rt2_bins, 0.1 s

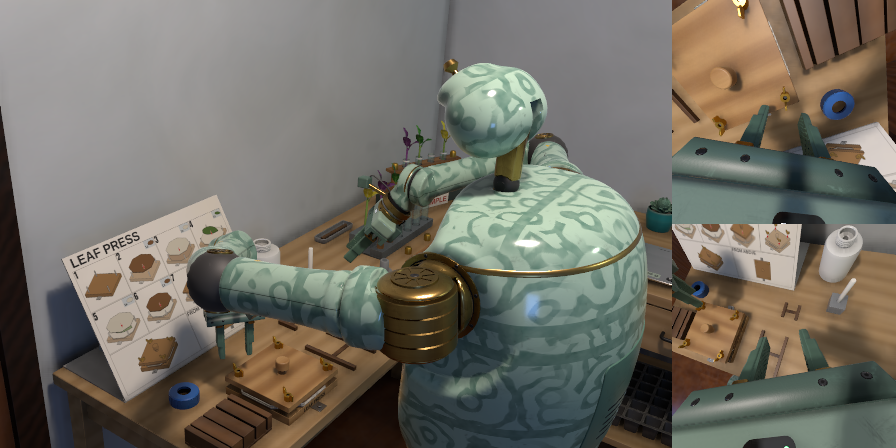R 470 -248 1030, 55 29 -79, 48 -88 1, 42. L 527 62 914, -2 0 -100, 59 81 -1, 42. Base. Camera -323 973 1759, 51 -75 -42, -81 -58 4

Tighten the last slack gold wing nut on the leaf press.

0 128 128 128 128 128 128 158 125 130 123 128 128 129 158 128 128 128
